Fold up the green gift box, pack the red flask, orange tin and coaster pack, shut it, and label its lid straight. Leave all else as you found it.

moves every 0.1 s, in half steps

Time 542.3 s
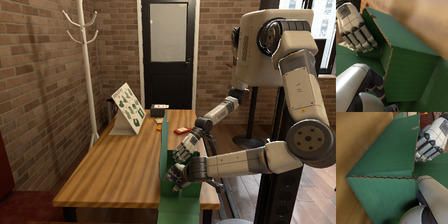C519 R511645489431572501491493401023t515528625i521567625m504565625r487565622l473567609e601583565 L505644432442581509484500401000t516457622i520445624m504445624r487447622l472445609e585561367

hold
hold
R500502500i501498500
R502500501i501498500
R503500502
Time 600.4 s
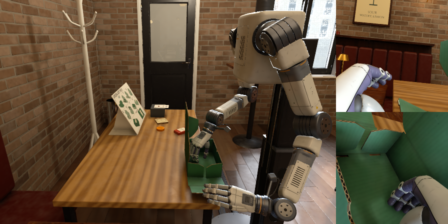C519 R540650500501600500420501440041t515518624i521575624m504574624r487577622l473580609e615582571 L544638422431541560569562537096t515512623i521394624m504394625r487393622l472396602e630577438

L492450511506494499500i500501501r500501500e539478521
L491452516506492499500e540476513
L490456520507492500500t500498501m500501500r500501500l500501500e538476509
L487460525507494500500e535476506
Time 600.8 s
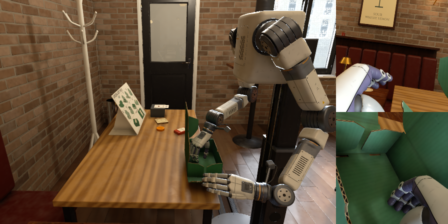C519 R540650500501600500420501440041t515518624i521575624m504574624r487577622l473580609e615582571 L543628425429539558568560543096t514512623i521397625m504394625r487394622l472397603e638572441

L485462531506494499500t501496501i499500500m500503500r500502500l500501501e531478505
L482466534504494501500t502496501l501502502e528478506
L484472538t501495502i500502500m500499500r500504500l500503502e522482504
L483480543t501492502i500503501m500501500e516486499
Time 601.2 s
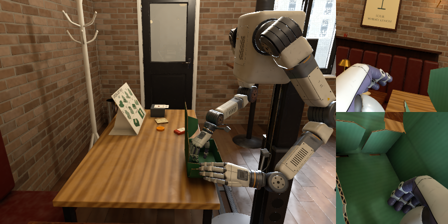C519 R540650500501600500420501440041t515519624i521575624m504574624r487577622l473580609e615582571 L540621432427537557566559546096t514508624i521398625m504395626r487397622l472400605e644568442

L481486546499500502500t501484503i500506502m500503501r500505500l500502501e511490496
L481492546497502500500t502474502i500511503m500507501e506494495
L484498545496504502500t502478501e501500498
L483506543495506504500t502475498i500512502m500507500e492508504
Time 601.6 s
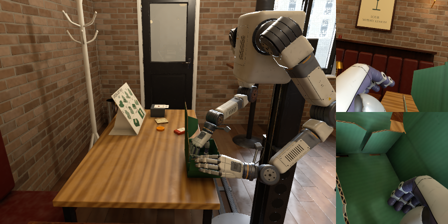C519 R540650500501600500420501440041t515518624i521575624m504574624r487577622l473580609e615582571 L537619442428538558566561544063t514483626i521409628m504402626r487401622l473402606e645566441

L485514541494506505500t502489498i500506500r500502500l500501500e486512505
L483518540492506504500t501516498i500500497m500509499r500510500l500507503e484514501
L486520539494508505500t501527499m500506499r500508500l500505502e481516499
L488526536495512506500t501528498
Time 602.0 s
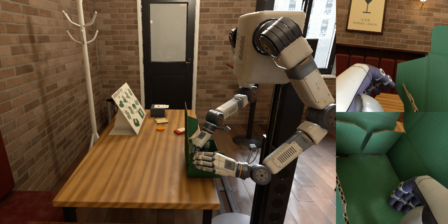C519 R540650500501600500420501440041t515518624i521575624m504574624r487577622l473580609e615582571 L534623450429537560566566537067t514493625i521411626m504410625r487410622l473409609e642569442

L491532533498516509500t501515498i500501499m500503500r500504500l500502501
L490536530500520510500t502507498l499500500
L493538527498520509500t496499500i500505500m500505500r500505500l499503500
R509532512 L492528524498520509500t498495501
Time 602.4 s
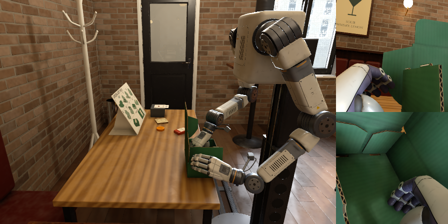C519 R540650500501600500420501440041t515518624i521575624m504574624r487577622l473580609e615582571 L533630457435533569565570527069t515499623i521415625m504414625r488414622l472413609e634575439

L494518518498520509500t500488501i500505500m500505500r500505500l500505500
L495512514497522508500t501493501m500502500
L496508512494522511500t502485500i500509499m500505499r500504500l500503500
L496504512488520516500t503475497i500515498m500509498
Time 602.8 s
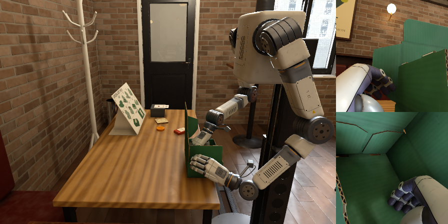C519 R540650500501600500420501440041t515519624i521575624m504574624r487577622l473580609e615582572 L533632459445531577563576515050t513486624i521422625m504419625r488419622l472417609e627578433

L496500512485520521500t503480498i500512499m500508499l500501500
L499498512482518524500t501505501i500495501m500499501e473508473
L500498510481518526500t501516502
L502498511480518527500t501519502i501489501
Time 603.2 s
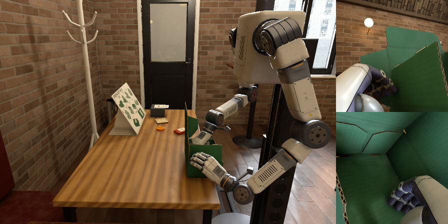C519 R540650500501600500420501440041t515518624i521575624m504574624r487577622l473580609e615582572 L534631461449532580549587496045t513482624i520423625m504421625r488419622l472417609e622580428

L502498511478520526500t503514500i501493500
L502498511479522522500t504509500
L499500512480526517500
L496500509480530513500t501495500i500501500m500501500
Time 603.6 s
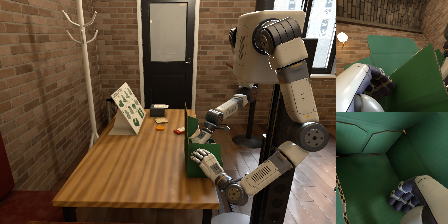C519 R540650500501600500420501440041t515519624i521575624m504574624r487577622l473580609e615582572 L535631463458537583533591475059t516493624i521417625m504421625r488419622l472417609e617580423

L496502509478532509500t500485499i500506500m500502499
L496500509478532506500t500476497i500512499m500505499
L496500509479532505500t501476496i500513499m500505499
L494502511481534506500t502486498i501509499m500502500
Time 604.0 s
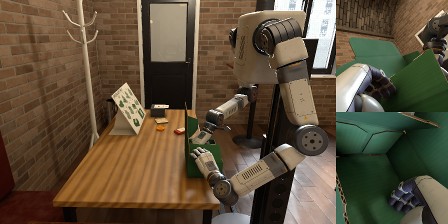C519 R540650500501600500420501440041t515518624i521575624m504574624r487577622l473580609e615582572 L535631464475549584520587455037t514477623i520425625m504425624r488419622l472417609e611580414

L494502515480534507500t502496500i501503500m500498500e460496463
L494500518480532507500t502501501i501500501e461494466
L497502518484526505500t501499500i500502500m500503500r500507500l500509500
L498504513492514501500t500500501i500501500r500511500l500511500
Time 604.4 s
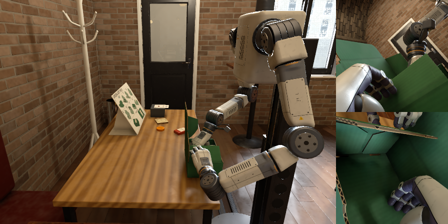C519 R540650500501600500420501440041t515518624i521575624m504574624r487577622l473580609e615582572 L535631465490558581505581442037t515477623i520426625m504425625r488423622l472422609e603579407

Lt500501500
Lt500502501i501500501
Lt500503501m500500501
L499504512494500501500
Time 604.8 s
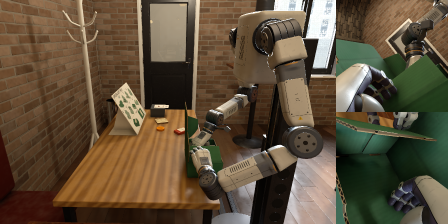C519 R540650500501600500420501440041t515518624i521575624m504574624r487577622l473580609e615582572 L535631465491559580505581441037t515479624i521426626m504427625r488430622l472428609e603579407

L498506516479500505500
L500506520468498506500t500502500
L500506520464498508500
L501508518464498508500i500499499m500498500
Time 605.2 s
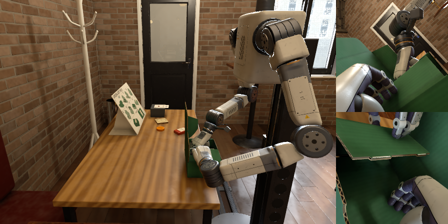C519 R540650500501600500420501440041t515518624i521575624m504574624r487577622l473580609e615582572 L535633467487575565501565424040t514481624i521425626m504428625r488430622l472428609e607576403

L501508518464498508500t501502500i500498499m500496500r500496500l500496500
L501508518462498507500t501503500i500496500m500494500r500492500l500492500
L500508517464498508500t501503500i500496500m500495500r500490500l500491500
L499512514466498509500t501500500i500499500m500498500r500495500l500495500
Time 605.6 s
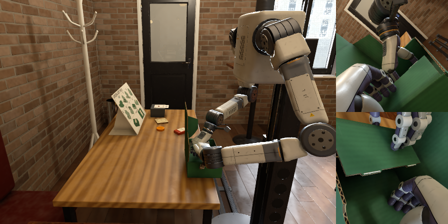C519 R540650500501600500420501440041t515519624i521575624m504574624r487577622l473580609e615582572 L536635469482589542499543410049t514486624i521421625m504422625r488422622l472420609e610573399

L496516512466496512500
L494518508466494515500t501495500r500505500l500505500
L494518505470494517500t501490500i500503500m500501500
L494518501474496518500
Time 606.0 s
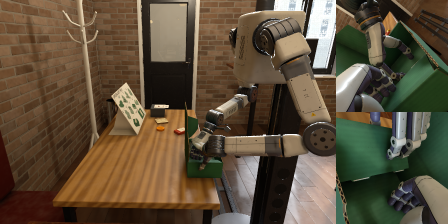C519 R540650500501600500420501440041t515519624i521575624m504574624r487577622l473580609e615582571 L535638469471593520498521402046t515483624i521422625m504422625r488425622l472424609e612572398

L494518501477498518500t500493499i500504500m500501500r500502500
L494518501480498517500i500505500m500502500r500502500l500501500
L496516499485498516500i500505500l500502500
L496516495489500514500t500495500m500502500
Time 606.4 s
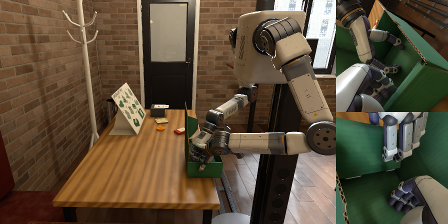C519 R541650500501600500420501440041t515519624i521575624m504574624r487577622l473580609e615582571 L535641469459591508498508400040t515479623i521425625m504424625r488428622l472426609e616572401

L496512495492500514500t500495500i500504500r500501500l500502500
L498510493495500514500t500495500m500502500r500502500
L498510493496500512500i500504500m500502500l500502500
L496510492499502512500t500495500i500505500m500503500r500502500l500502500
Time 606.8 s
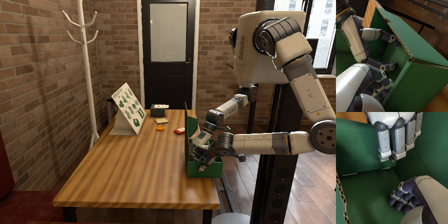C519 R541650500501600500420501440041t515519624i521576624m504574624r487577622l473580609e615582571 L534642468451587505497504400034t515476624i521426625m504427625r488429622l472428609e619571401

L496510492502502514500i500506499r500502500l500502500
L497508490506502515500t500495499i499507499m500503500r500503500l500502500
L497508490508502516500t500493499i499508499m500503500r500503500l500503500
L497508488506502512500t501493499m500503500
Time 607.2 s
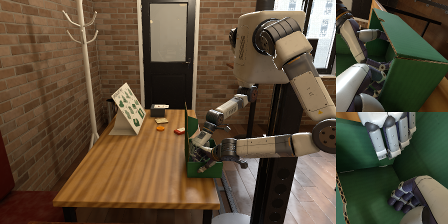C519 R541650500501600500420501440041t515519624i521576624m504574624r487577622l473580609e615582571 L534643466442581510494508400026t514471623i521429625m504430625r488433622l472430609e618568396

Lt501493498i500509498m500503499r500502500l500503500
Lt501493498i500510498m500504499r500503500l500503500
Lt501493498i500510497m500504499
Lt501492498
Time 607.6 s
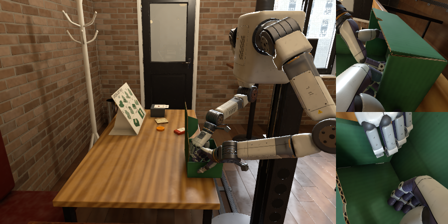C519 R540650500501600500420501440041t515519624i521575624m504574624r487577622l473580609e615582572 L534643466441580510494508401019t515467623i521433625m504434624r488436622l472434609e616567394

L497502498499498504500t501491498i499510498m500502500r500501500
L497504498497496510500t501489497i499511498m500503500l501501500
L497508498496494515500t501489497i499512497r500501500
L497510498495492516500t501487496i500514496m500505498r500502500l500502500
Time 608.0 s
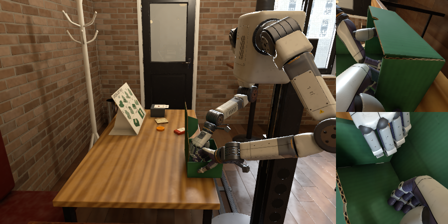C519 R541650500501600500420501440041t515519624i521576624m504574624r487577622l473580609e615582571 L534643466434575507496507400018t514466623i521433625m504435625r488437622l473435609e618567394

L494510498498492513500t501486495i500514496l500502500
L492510497501496508500t502485495i500515496m500505498
L492512494503498502500t502483495e472496477
L492514494506500499500t503482494m500505499e510506513
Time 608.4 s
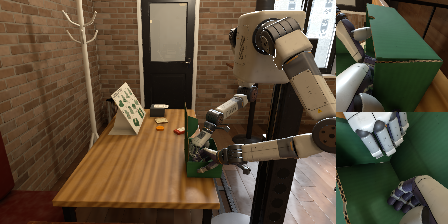C519 R541650500501600500420501440041t515519624i521576624m504574624r487577622l473580609e615582571 L534644466430571507499508400017t514466623i521433625m504435624r488438622l473436609e616566391

L492510494506500499500t503481493i499516495m500506498e534512535
L492506494t504478492i499514497m500505499r500504499e522508524
L492504494
L492500497t504477491i499515496m501506498r500505498
